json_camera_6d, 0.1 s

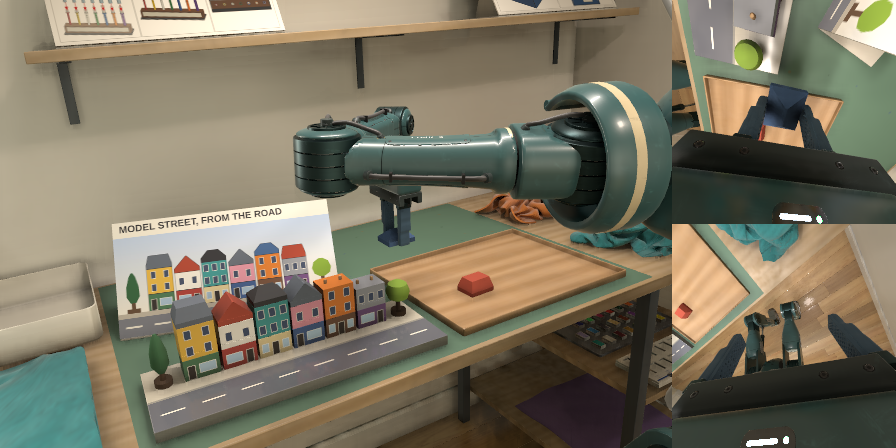R 734 -204 1023, -5 95 31, 100 3 6, 110. L 114 21 1044, 7 94 33, -42 -27 86, 43. Base. Camera 1290, -7 -94 -32
{"right": {"position": [0.734, -0.204, 1.023], "rotation": [-0.045, -0.312, 0.949, 0.998, 0.033, 0.058], "gripper": 0.110}, "left": {"position": [0.114, 0.021, 1.044], "rotation": [-0.903, 0.197, -0.383, -0.425, -0.268, 0.865], "gripper": 0.043}, "base": [0.000, 0.000, 0.000]}

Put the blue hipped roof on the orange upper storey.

{"right": {"position": [0.734, -0.204, 1.023], "rotation": [-0.045, -0.313, 0.949, 0.998, 0.032, 0.058], "gripper": 0.110}, "left": {"position": [0.078, 0.018, 0.999], "rotation": [-0.903, 0.194, -0.383, -0.424, -0.264, 0.866], "gripper": 0.033}, "base": [0.000, 0.000, 0.000]}
